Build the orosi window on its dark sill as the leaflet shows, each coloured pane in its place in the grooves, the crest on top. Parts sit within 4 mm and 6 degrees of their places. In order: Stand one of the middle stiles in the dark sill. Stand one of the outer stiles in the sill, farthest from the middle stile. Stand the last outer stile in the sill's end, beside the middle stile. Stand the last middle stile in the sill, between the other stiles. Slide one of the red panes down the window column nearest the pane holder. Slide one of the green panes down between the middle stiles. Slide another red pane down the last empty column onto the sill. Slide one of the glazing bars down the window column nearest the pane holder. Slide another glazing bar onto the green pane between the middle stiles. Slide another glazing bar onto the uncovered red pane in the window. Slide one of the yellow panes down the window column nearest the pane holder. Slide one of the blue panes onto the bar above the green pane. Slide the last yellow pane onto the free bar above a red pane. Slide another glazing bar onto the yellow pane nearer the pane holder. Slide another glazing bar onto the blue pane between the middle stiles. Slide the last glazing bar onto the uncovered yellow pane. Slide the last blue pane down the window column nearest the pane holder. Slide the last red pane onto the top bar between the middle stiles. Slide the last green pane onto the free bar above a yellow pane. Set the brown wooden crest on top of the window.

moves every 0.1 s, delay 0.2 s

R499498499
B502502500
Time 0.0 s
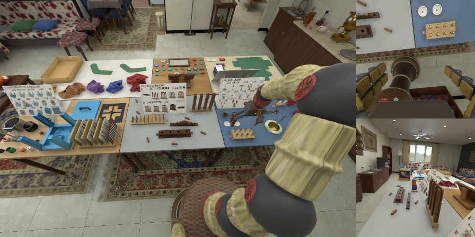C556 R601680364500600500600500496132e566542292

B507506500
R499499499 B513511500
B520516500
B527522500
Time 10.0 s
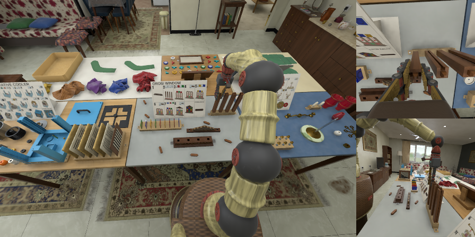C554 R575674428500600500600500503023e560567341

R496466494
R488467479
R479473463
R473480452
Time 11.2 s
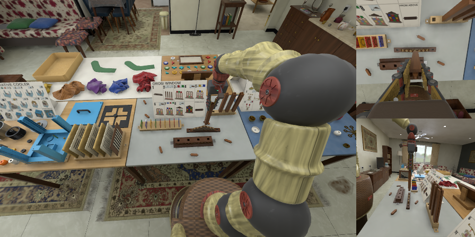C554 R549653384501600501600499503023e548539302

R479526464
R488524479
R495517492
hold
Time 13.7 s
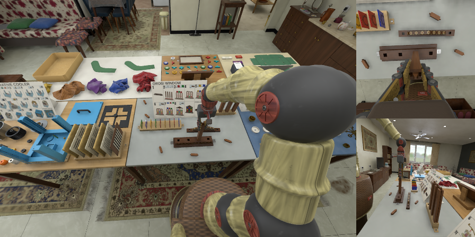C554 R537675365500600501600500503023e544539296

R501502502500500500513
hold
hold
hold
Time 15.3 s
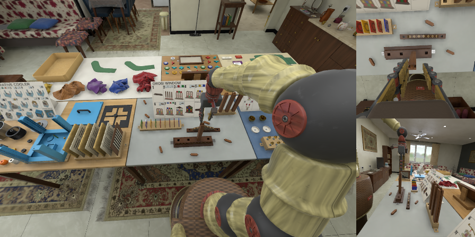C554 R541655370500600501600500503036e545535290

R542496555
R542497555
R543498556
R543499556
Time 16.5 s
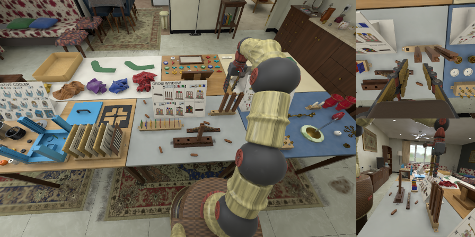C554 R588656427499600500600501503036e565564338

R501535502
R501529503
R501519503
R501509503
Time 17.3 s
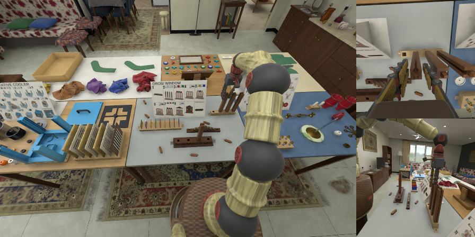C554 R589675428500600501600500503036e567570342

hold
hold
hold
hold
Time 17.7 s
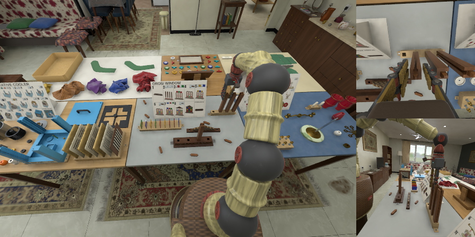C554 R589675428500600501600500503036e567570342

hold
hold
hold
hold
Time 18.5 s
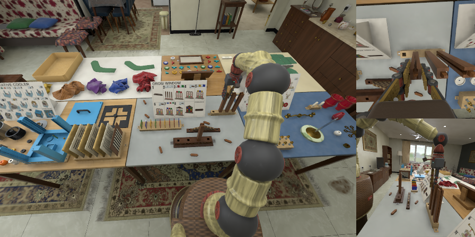C554 R589675428500600501600500503023e567570342

R501474503
R499469501499501500500
R490468493499506500500
R478472484499512500500
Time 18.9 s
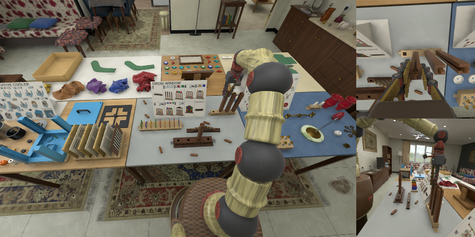C554 R589669428500600501600500503023e566568341

R465479474500519500500
R456485467500523500500
R452491463499525501500
R451493463499526501500
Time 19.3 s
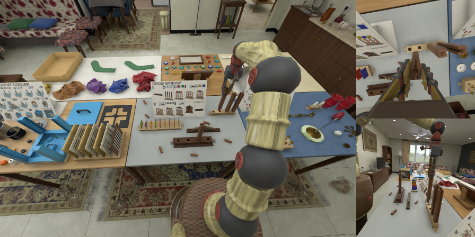C554 R580657422501600501599499488023e561558332

R451496463499527501500
R451497463499527501500
R451498462499526501500
R451498463499526501500
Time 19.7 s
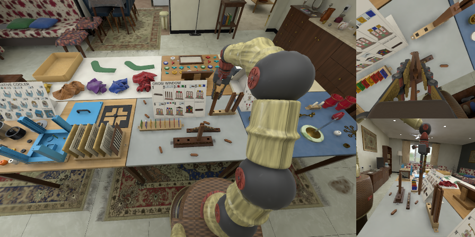C554 R560654407501600502588500453023e552548319

R451499463499526501500
R451501463499527501500
R451504464499527501500
R451506463499526501500
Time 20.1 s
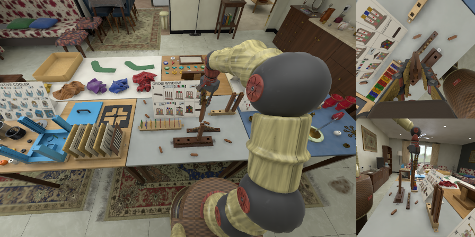C554 R539653392501600501565500424023e544541306

R451508464499526502500
R451510464500526502500
R455515467500524501500
R461519472499520501500
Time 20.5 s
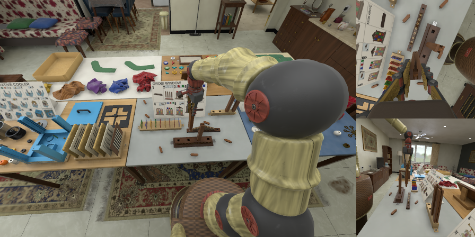C554 R519655376501600501533500406023e539538296

R474520482499513501500
R486518492499507501500
R496512498499503501500
hold
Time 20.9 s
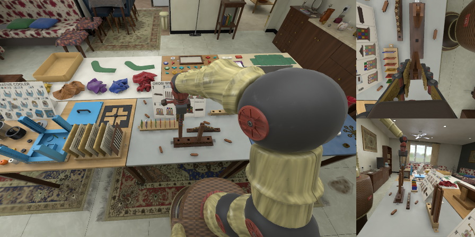C554 R503661365501600501506501400023e535538292

hold
R500500502
hold
hold
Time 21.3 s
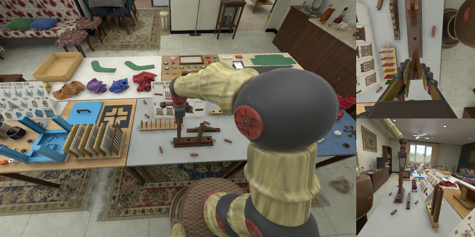C554 R502664364500600500503500400023e534538293

R500506502
R500513502501500500500
R500519502
R499520502
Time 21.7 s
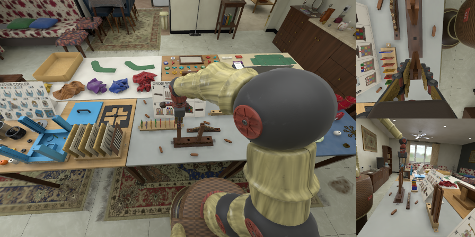C554 R502665364500600500503500400023e534539294

R500519502
R500516501
R501510501
hold
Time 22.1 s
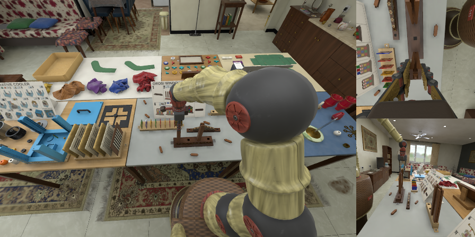C554 R502672364501600501503501400023e532541297

hold
hold
R500502502499500500513
hold
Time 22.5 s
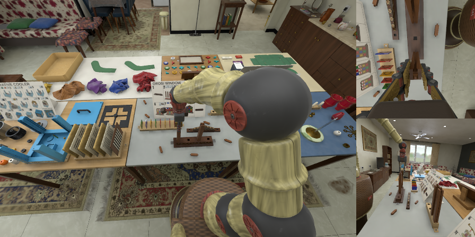C554 R502674364500600501503501400023e532541298

hold
hold
hold
hold
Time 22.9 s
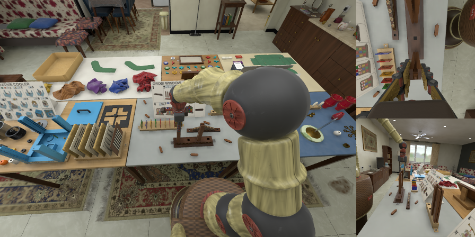C554 R501674364501600501503501400023e532541298

hold
hold
R501500501
R501493502
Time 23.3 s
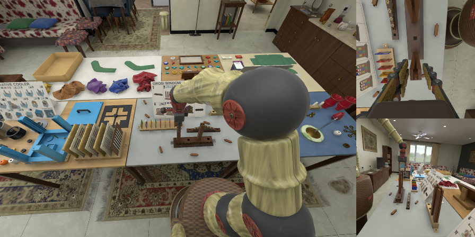C554 R502675364500600500503500400036e532542298

R500483502
R500470502
R502462502
R508461507
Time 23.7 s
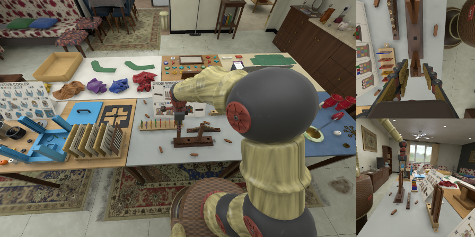C554 R502670364500600501503501400036e533540296

R517467513
R532477524
R545485534
R554492539
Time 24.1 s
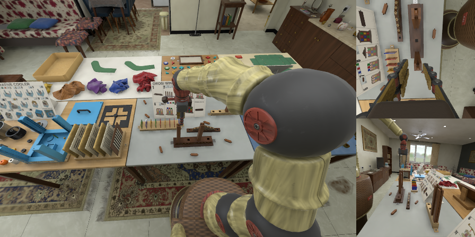C554 R506655367500600501503501400036e536537291

R556496539
R556498539
R555498539
R555499540
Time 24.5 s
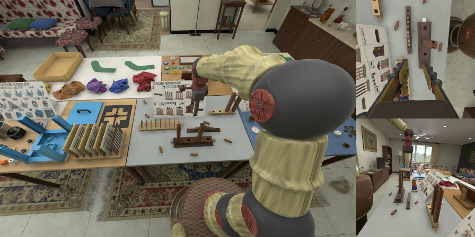C554 R528652381499600500503500400036e541538296

R556499540
R556500540
R556500540
R556500540
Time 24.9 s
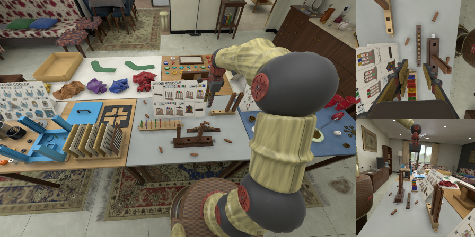C554 R550651395500600500503500400036e547542308

R557500541
R557500541
R556502540
R556503541
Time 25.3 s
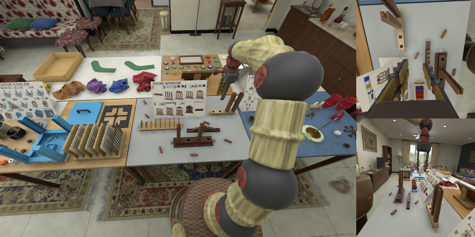C554 R573650409500600500503500400036e556548320

R555506540
R549514535
R540523529
R524531518
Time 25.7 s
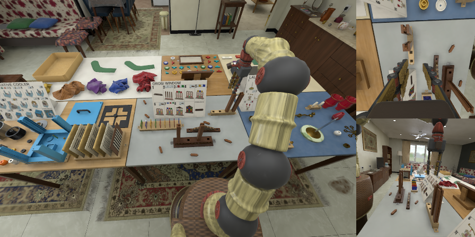C554 R595651423500600500503500400036e566559333

R510534510
R501536504
R500535503
R501532502
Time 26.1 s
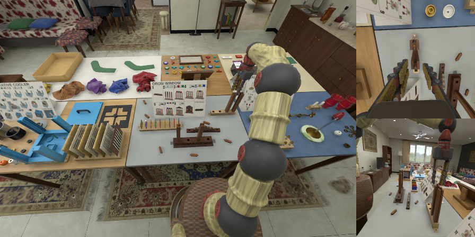C554 R603663429500600500503500400036e572569341

R502525503
R502514503
hold
hold
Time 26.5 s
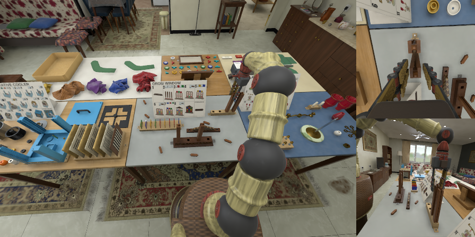C554 R603674429501600500503500400036e573573343

R502501502500500500464
hold
hold
hold
hold
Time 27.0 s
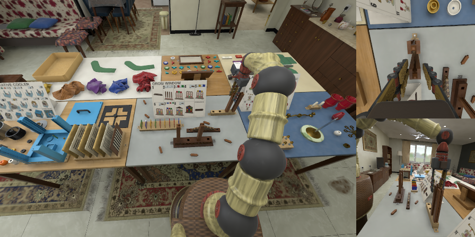C554 R603675429501600500503500400036e573573343

hold
hold
hold
hold
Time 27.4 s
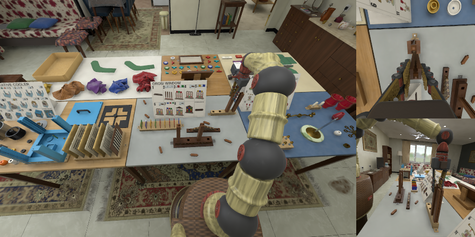C554 R603675428501600500503500400024e573573343

hold
R501500503
R501493503
R502485503
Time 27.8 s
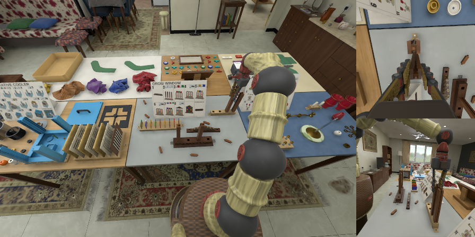C554 R603675428501600500503500400023e573573343

R502475503
R501471501500498501500
R497470496500491501500
R492475489500481500500
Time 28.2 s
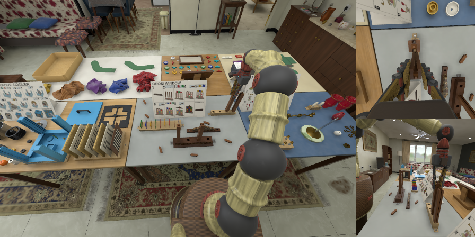C554 R603669428501600500503500400023e573571342

R486484481500470500500
R482491475499462500500
R481496472499459500500
R481498471499458500500
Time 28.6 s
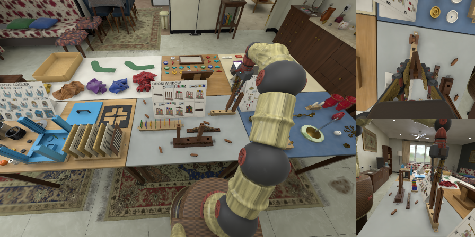C554 R599659424501600502527501404023e570563335

R480499472499458500500
R480501472499458500500
R481501472498458500500
R481502472498457501500
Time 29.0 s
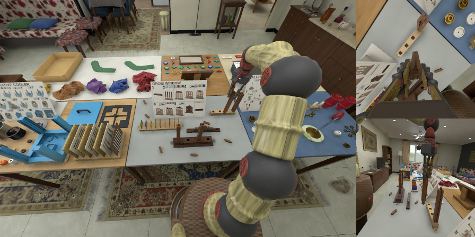C554 R590657412501600502576501435023e564554326

R480501472499457501500
R480501472499458500500
R480501471499458500500
R480501472499458500500
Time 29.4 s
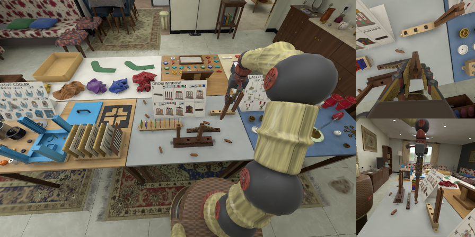C554 R581658400500600501599500489023e560548316

R480502472499458501500
R480500472500458501500
R480501471499458501500
R479501472499458500500
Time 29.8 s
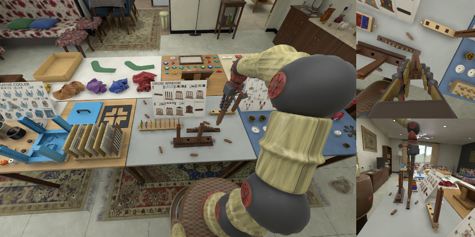C554 R572658388501600501589499546023e555542306

R479502473499457500500
R478504473499458500500
R480508474499461501500
R482511477500466501500
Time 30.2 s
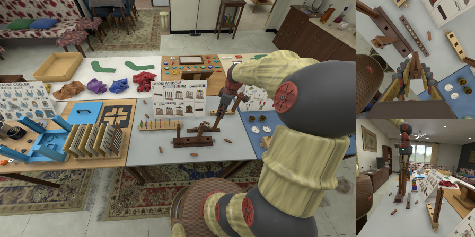C554 R563658376500600501547499588023e551538296

R489513485500476501500
R494513492500486500500
R498510498499494500500
hold
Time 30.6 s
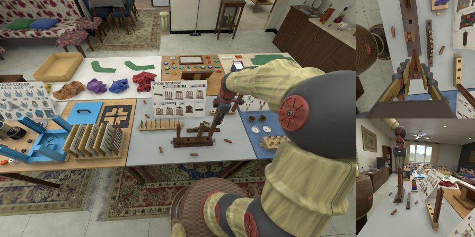C554 R556662367500600501502499600023e549537290

hold
R502499502
hold
hold
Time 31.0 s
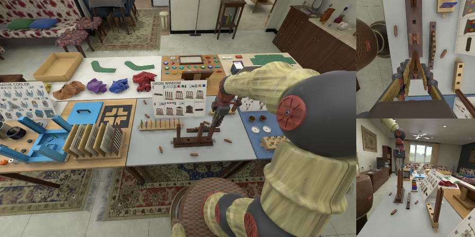C554 R555664366500600501497499600023e549537290

R501505502500500501500
R501509502
R502513502
R502514502
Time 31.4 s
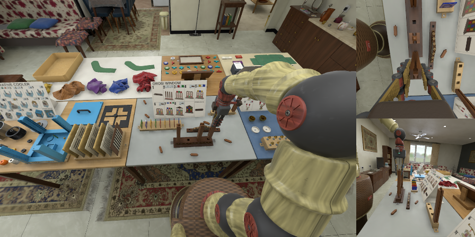C554 R555665366500600501497499600023e549537290

R501516502
R501516501
R501514502
R501511502
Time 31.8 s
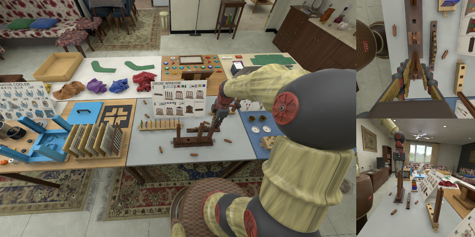C554 R555670366499600501497499600023e549539293

R501507502
hold
hold
R501502502500500500513
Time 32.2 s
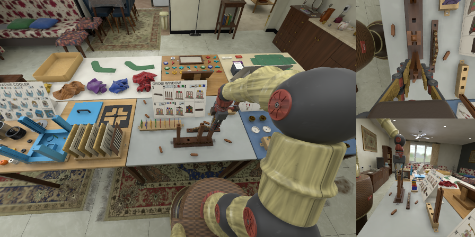C554 R555674366499600501497499600023e550540296

hold
hold
hold
hold
hold
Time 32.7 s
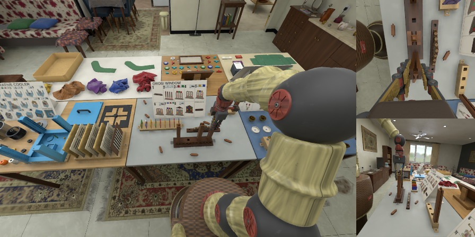C554 R555674366499600501497499600023e549540296

hold
hold
R501497501
R501489502
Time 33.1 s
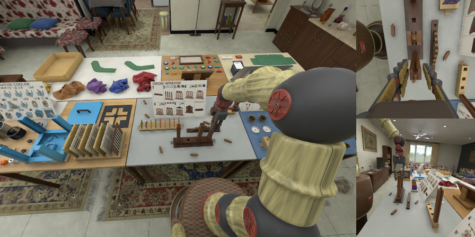C554 R555675366499600501497499600036e550540296

R501477502
R502466502
R505461505
R510464512
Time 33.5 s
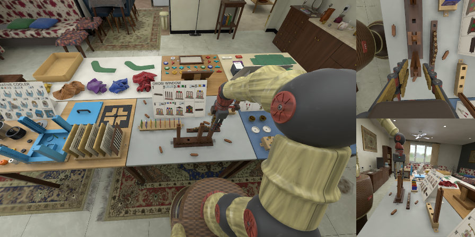C554 R555670365499600501497499600036e549539293

R520472524
R532481537
R541488547
R545493551
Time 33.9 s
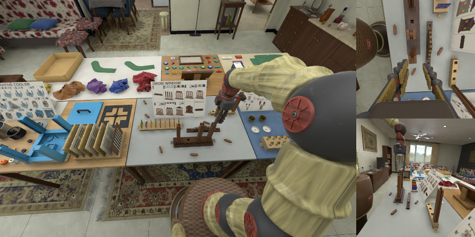C554 R559656370499600501497498600036e550536290

R545496551
R546498550
R546498550
R546499550
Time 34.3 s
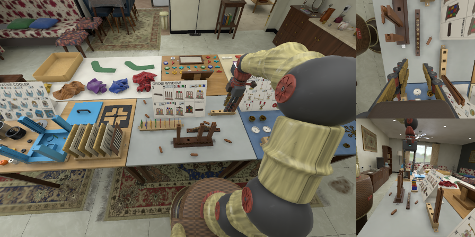C554 R576652387499600500497500600036e557541304

R546500551
R546501551
R545502550
R543504548501500499500
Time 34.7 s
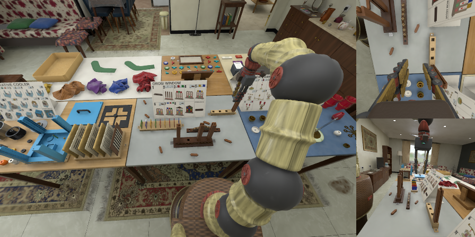C554 R594651406499600500497500600036e566551321

R539511544
R533520538
R524528527501500499500
R513532515
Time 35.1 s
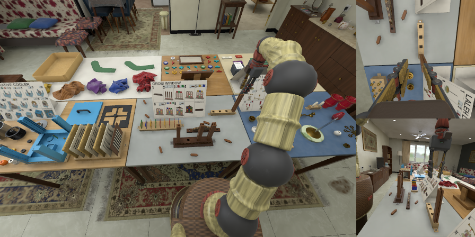C554 R610652423499600500497500600036e575565336

R504535506
R501536503
R501534502
R501528503
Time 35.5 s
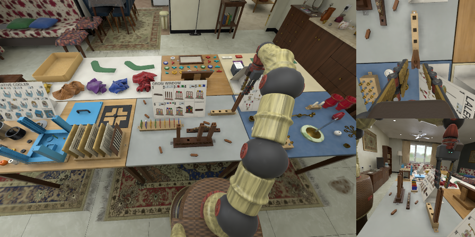C554 R616664429500600500497500600036e579574343

R501519503
hold
hold
R502501503
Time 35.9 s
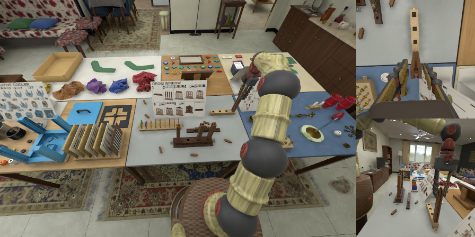C554 R616675429500600500497500600036e580578344

hold
R502502503500500500464
hold
hold
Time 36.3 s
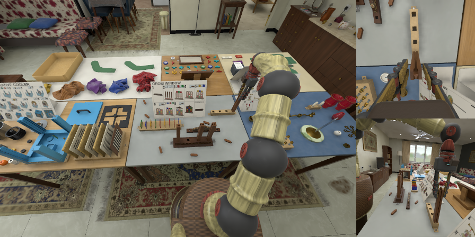C554 R616675429500600501497499600036e580578344

hold
hold
hold
hold
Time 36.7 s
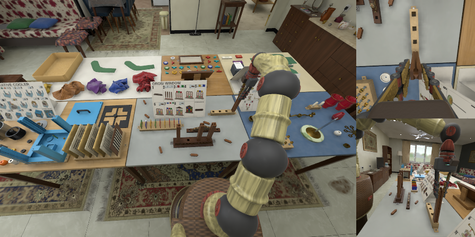C554 R616675429500600501497499600024e580577344

hold
R502500503
R502493503
R502483503
